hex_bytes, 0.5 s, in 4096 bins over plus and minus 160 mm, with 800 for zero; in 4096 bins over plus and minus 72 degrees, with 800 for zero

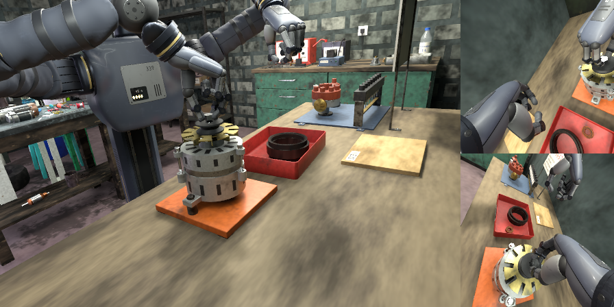R -59 137 573, 0 100 0, 91 0 41, 12, tips 15 33 124, 23 60 125, 6 59 125, -9 40 58, -21 40 53. L 113 72 710, 0 100 -1, -40 1 92, 7, tips 18 -32 107, 18 -63 108, 6 -43 74, -10 -40 66, -21 -39 60. Camera 345, -3 37 93, 100 9 0

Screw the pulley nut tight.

8018088007F77FFD96FFF8008008008008008008008008007F580B7F47FA80C7F6800800800800800800EF7800800800800800800800800800800800800800800800
